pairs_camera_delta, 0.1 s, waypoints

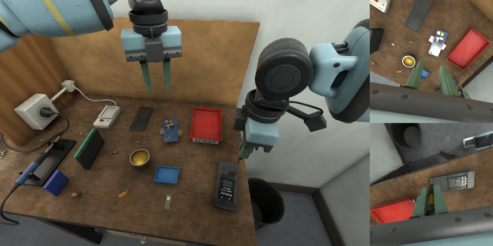R 144 65 389, -1 71 71, -21 69 -69, 12. L -65 -92 394, 0 71 70, 98 -15 16, 32. Base. Head 8 45. Camera 410, 0 -71 -71

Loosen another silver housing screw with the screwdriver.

R: position x=-18 y=+43 z=-42 rotation rx=-0.3 ry=+13.2 rz=+13.1 grip=-12 | L: position x=+1 y=+0 z=+0 rotation rx=+0.0 ry=+0.7 rz=+0.5 | base forward=+1 left=+0 turn_left=+0.0 | head pan=+0.2 tilt=-0.3
